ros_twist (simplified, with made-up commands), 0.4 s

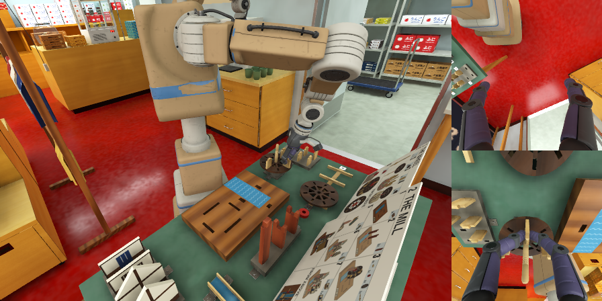R 320 -225 89, -13 22 -97, -88 -48 0, 0, tips 0 -8 145, 0 9 146. L 318 316 363, 0 0 -100, -1 100 0, 126, tips 0 75 146, 0 -74 147. Base. Camera -70 -834 597, 20 81 -55, 96 -27 -4

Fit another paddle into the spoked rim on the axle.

right_twist: {linear: {x: 0.000, y: 0.000, z: -0.001}, angular: {x: 0.00, y: 0.00, z: 0.00}}
right_gripper: {position: 0.008}
right_thumb: {thumb_x: 0.000, thumb_y: -0.044, thumb_z: 0.016}
right_index: {index_x: 0.000, index_y: 0.061, index_z: 0.026}
left_twist: {linear: {x: 0.000, y: 0.000, z: 0.000}, angular: {x: 0.00, y: 0.00, z: 0.00}}
left_gripper: {position: 0.126}
left_thumb: {thumb_x: 0.000, thumb_y: 0.000, thumb_z: 0.000}
left_index: {index_x: 0.000, index_y: 0.000, index_z: 0.000}
cmd_vel: {linear: {x: 0.000, y: 0.000}, angular: {z: 0.000}}
